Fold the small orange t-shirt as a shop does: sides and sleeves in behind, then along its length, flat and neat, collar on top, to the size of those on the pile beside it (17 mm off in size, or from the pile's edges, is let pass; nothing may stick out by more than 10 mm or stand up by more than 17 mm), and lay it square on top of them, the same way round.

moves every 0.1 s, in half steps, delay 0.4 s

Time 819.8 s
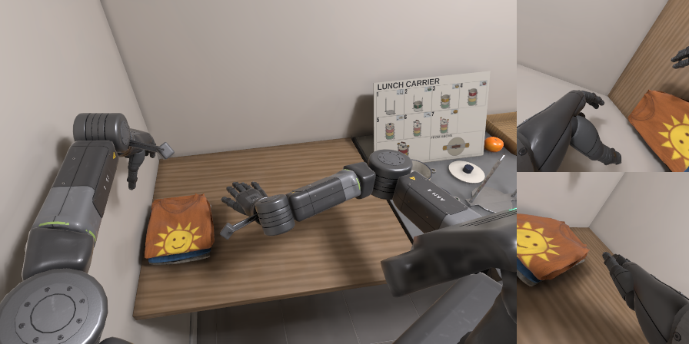C544 R486664378492598518457480588029t555604574i527643596m505653602r483642601l460623585e574626380 L425618383473596506489503401096t515510623i524397625m507396625r490459565l478461560e444579280

hold
B499500500
B492504500
B480509500
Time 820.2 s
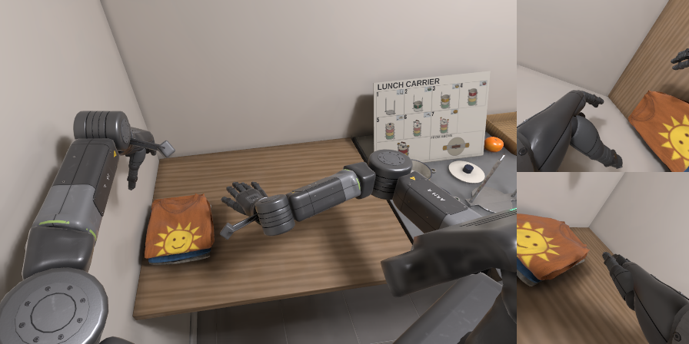C544 R486664378492598518457480588029t555604574i527643596m505653602r483642601l460623585e574626380 L426617383473596506489503401096t515512623i524396625m507394625r490459565l478461560e445579280

B466515500
B455520500
B447524501
B444525501
B444525500
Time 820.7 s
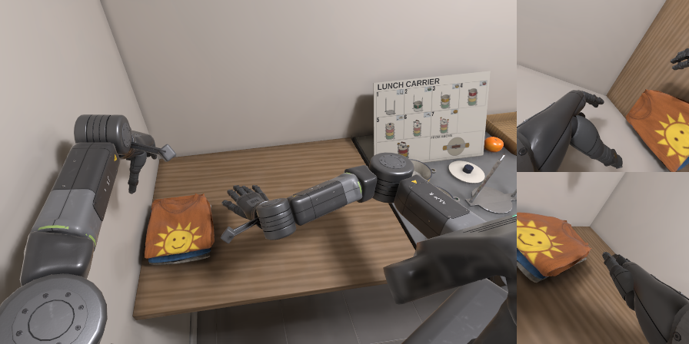C544 R487664374492598518457481588029t555604574i527643596m505653602r483642601l460623585e574626376 L427618380473596505489503401096t515512623i524396625m507394625r490459565l478461560e445579276

B449523500
B458519500
B469514500
B483508500
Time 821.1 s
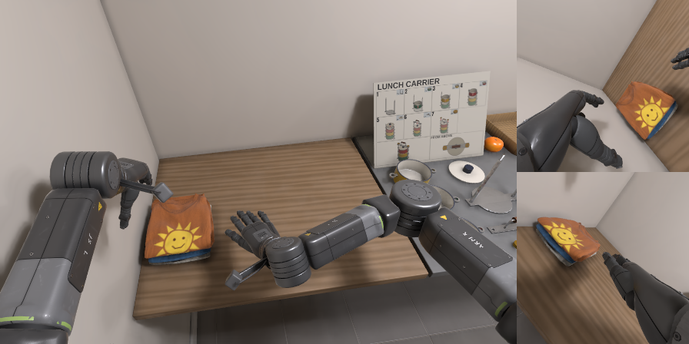C544 R491663348491598519457480588029t555604574i527643596m505653602r483642601l460623585e578626353 L431616353472596506489504401096t515512623i524396625m507394625r490459565l478461560e449578253

hold
hold
hold
hold
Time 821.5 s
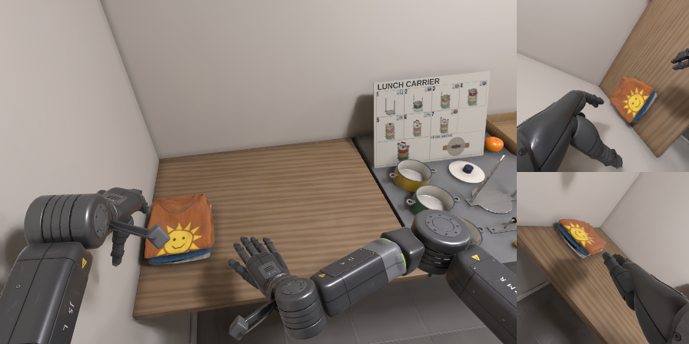C544 R494663330491598519457479588029t555604574i527643596m505653602r483642601l460623585e582626334 L434616335473596507489504401096t515512623i524396625m507394625r490459565l478461560e453579234

hold
hold
hold
hold
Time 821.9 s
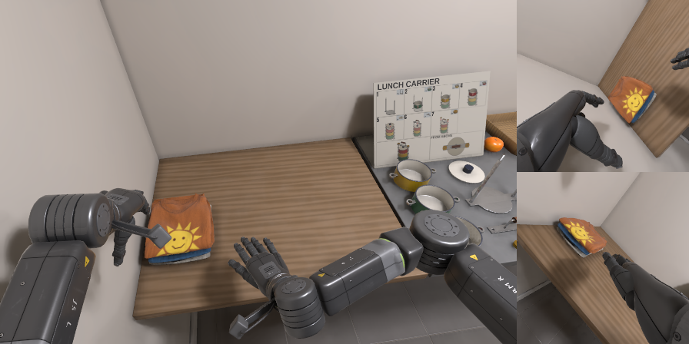C544 R494664332492598518457480588029t555604574i527643596m505653602r483642601l460623585e582626332 L434618337473596506489503401096t515512623i524396625m507394625r490459565l478461560e453579233

hold
hold
hold
hold
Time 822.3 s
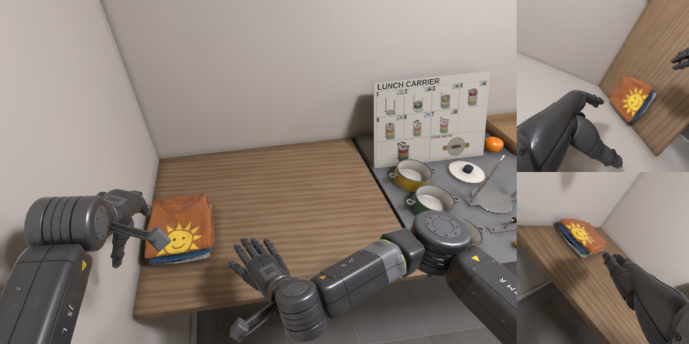C544 R494663330491598518457480588029t555604574i527643596m505653602r483642601l460623585e582626332 L434617335473596506489503401096t515512623i524396625m507394625r490459565l478461560e453579232

hold
hold
hold
hold
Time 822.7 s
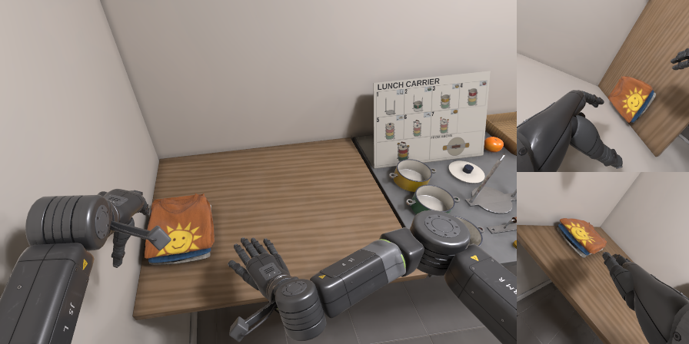C544 R494664331492598518457480588029t555604574i527643596m505653602r483642601l460623585e582626332 L434617336473596506489503401096t515512623i524396625m507394625r490459565l478461560e453579232

hold
hold
hold
hold
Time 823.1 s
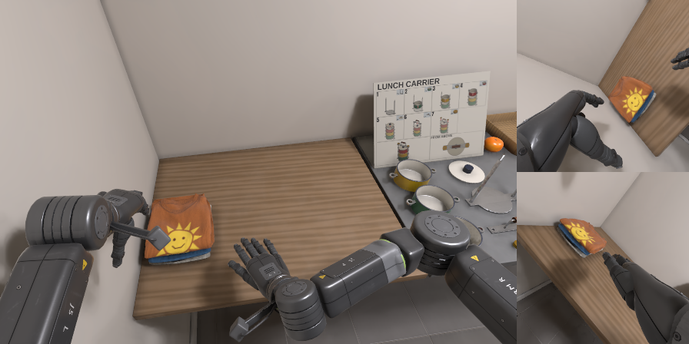C544 R494664331492598518457480588029t555604574i527643596m505653602r483642601l460623585e582626332 L434617336473596506489503401096t515512623i524396625m507394625r490459565l478461560e453579232

hold
hold
hold
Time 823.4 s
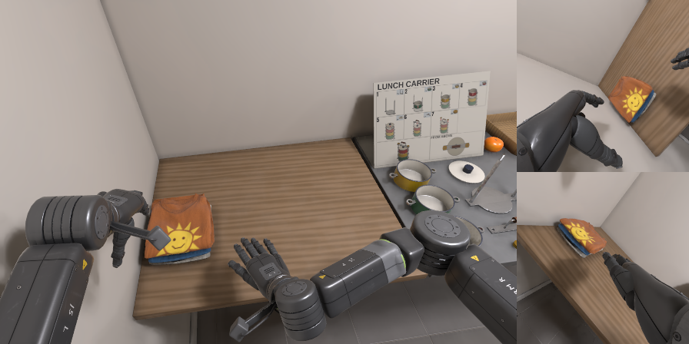C544 R494664331492598518457480588029t555604574i527643596m505653602r483642601l460623585e582626332 L434617336473596506489503401096t515512623i524396625m507394625r490459565l478461560e453579232

hold
hold
hold
hold
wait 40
done
